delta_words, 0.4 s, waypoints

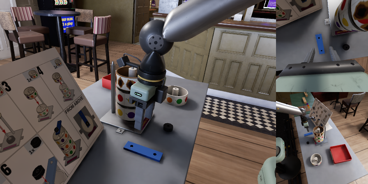R 32 301 436, -6 100 5, 48 -2 87, 50. Camera 410, 2 45 89, 100 -5 0

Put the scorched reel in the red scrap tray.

R left 26 up 126 away 96 tipaway 6 cw 13 tipleft 8
